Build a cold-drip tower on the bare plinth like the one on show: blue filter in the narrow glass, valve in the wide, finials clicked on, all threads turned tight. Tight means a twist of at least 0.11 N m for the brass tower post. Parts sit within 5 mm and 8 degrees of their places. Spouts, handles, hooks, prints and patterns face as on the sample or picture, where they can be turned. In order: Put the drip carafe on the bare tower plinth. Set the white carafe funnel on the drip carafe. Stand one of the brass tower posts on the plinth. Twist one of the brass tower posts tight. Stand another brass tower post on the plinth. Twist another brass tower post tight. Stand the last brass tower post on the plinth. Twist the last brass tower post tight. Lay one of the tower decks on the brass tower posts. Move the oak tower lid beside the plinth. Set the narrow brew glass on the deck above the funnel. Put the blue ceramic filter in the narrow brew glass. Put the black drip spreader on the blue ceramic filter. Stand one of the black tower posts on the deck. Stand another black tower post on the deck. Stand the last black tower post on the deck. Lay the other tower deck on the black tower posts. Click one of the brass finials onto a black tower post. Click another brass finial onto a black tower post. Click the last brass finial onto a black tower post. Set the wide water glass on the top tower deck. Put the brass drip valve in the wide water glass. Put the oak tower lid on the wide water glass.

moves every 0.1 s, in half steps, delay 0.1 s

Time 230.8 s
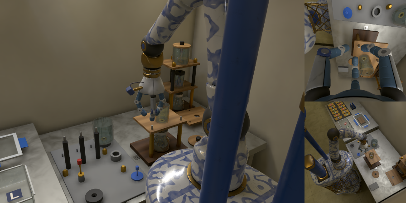C525 R500616452501600499482501598030t500477646i519511645m481512645e532497405

R468578439500488500500t500502499i497498499m503498499
R472580444500488500500t500509496i489493495m511493495
R475580450501486503500t500501500i499500500m501499500
R478576460501488503500
R488560474499494502500i505503503m495503503
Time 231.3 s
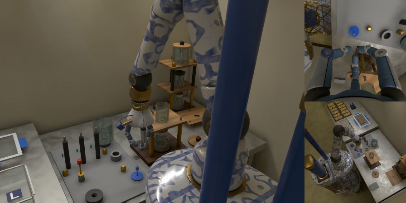C525 R492638437501600500470501596018t500482645i514508645m486508645e517503413

R494542487
R499522494
hold
hold
hold
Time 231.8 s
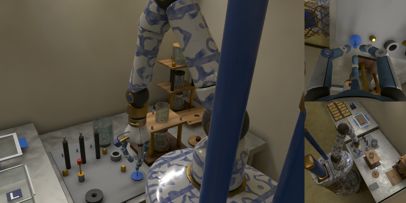C525 R491646434501600500469501595026t500479647i518510647m482510647e512506417

R501516503
R501534503t500503500i497498500m503499500
R499536502t500505500i495497500m504498500
R500526500t500505500m505497500
R500514500t500502499i497498499m502498499
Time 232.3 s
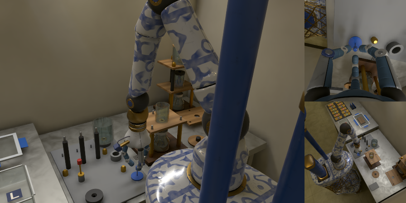C525 R491652434501600499469501595019t500482647i515509647m484509647e507511421

Rt500505498i493496497m507496497
Rt500501499i498499499m502499499
Rt500504499i495497498m505497498
Rt500498501i501501501m498501501
Rt500501500i497498499m502499499
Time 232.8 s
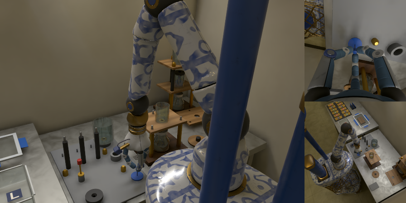C525 R491653434501600500469501595010t500486645i510506645m489506645e507511421

Rt500504498i494496497m506497497
Rt500507497i491495495m509495495
Rt500505498i494496497m506496497
R503496499t500505498i493497496m506496497
R502480501i493496496
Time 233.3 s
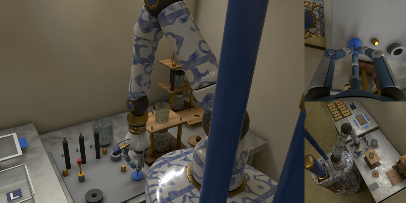C525 R491653434501600500469501595008t500487645i509505645m490506645e507511421

R501462503m507496497
R503436507500498500500t500506497
R507416512m507496496
R514404523i492496496m508496496
R517402532
